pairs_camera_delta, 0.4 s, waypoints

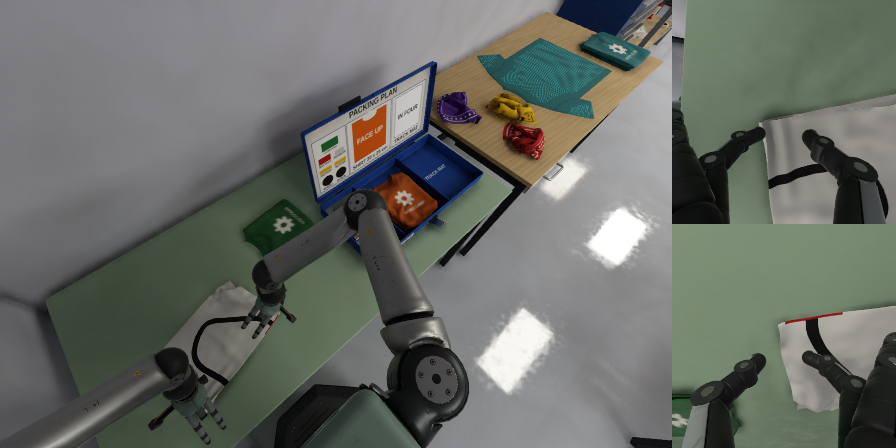R -213 271 1002, -18 42 89, -59 68 -44, 40, tips 0 -29 145, 23 102 129, 0 28 147, -23 102 130. L -400 505 853, -19 65 74, -72 -60 34, 40, tips 0 30 145, 23 -102 129, 0 -28 146, -23 -103 129. Base. Camera 1053, 3 -52 -85

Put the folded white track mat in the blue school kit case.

R: position x=-18 y=+19 z=-25 rotation rx=+0.0 ry=-0.8 rz=-1.4 grip=+10 thumb thumb_x=+0 thumb_y=-5 thumb_z=+0 index index_x=+0 index_y=-1 index_z=+0 middle middle_x=+0 middle_y=+5 middle_z=+0 ring ring_x=+0 ring_y=+1 ring_z=+0 | L: position x=-33 y=-74 z=+26 rotation rx=+0.1 ry=+14.3 rz=+21.4 grip=+9 thumb thumb_x=+0 thumb_y=+5 thumb_z=+0 index index_x=+0 index_y=-1 index_z=+0 middle middle_x=+0 middle_y=-5 middle_z=+0 ring ring_x=+0 ring_y=+0 ring_z=-1 | base forward=+0 left=+0 turn_left=+0.0
